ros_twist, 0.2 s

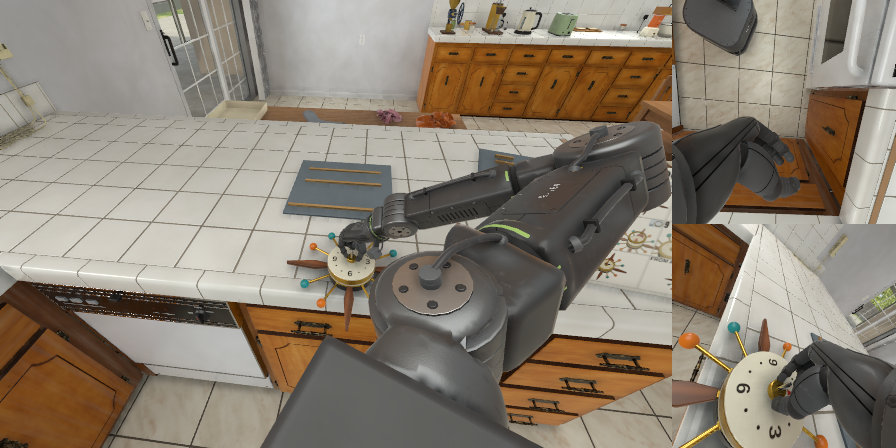R 272 -493 70, 0 0 -100, 99 -15 0, 9, tips 8 24 105, 15 54 105, 6 37 59, -8 33 53, -18 34 48. L 382 714 170, 28 85 -44, 16 41 90, 21, tips 10 -18 104, 17 -47 105, 0 -56 107, -8 -34 51, -18 -31 46. Base. Head -62 43. Camera 91 -72 604, 35 -64 -68, -88 -47 0

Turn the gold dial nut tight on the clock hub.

right_twist: {linear: {x: 0.000, y: 0.000, z: 0.000}, angular: {x: 0.00, y: 0.00, z: 0.00}}
right_gripper: {position: 0.000}
right_thumb: {thumb_x: 0.003, thumb_y: -0.025, thumb_z: 0.006}
right_index: {index_x: -0.011, index_y: 0.027, index_z: 0.010}
right_middle: {middle_x: 0.000, middle_y: 0.000, middle_z: 0.000}
right_ring: {ring_x: 0.000, ring_y: 0.000, ring_z: 0.000}
right_little: {little_x: 0.000, little_y: 0.000, little_z: 0.000}
left_twist: {linear: {x: 0.000, y: -0.002, z: 0.001}, angular: {x: 0.00, y: 0.00, z: 0.00}}
left_gripper: {position: 0.021}
left_thumb: {thumb_x: 0.000, thumb_y: 0.000, thumb_z: 0.000}
left_index: {index_x: 0.000, index_y: 0.000, index_z: 0.000}
left_middle: {middle_x: 0.000, middle_y: 0.000, middle_z: 0.000}
left_ring: {ring_x: 0.000, ring_y: 0.000, ring_z: 0.000}
left_little: {little_x: 0.000, little_y: 0.000, little_z: 0.000}
cmd_vel: {linear: {x: 0.000, y: 0.000}, angular: {z: 0.00}}
head: {pan: 0.00, tilt: 0.00}
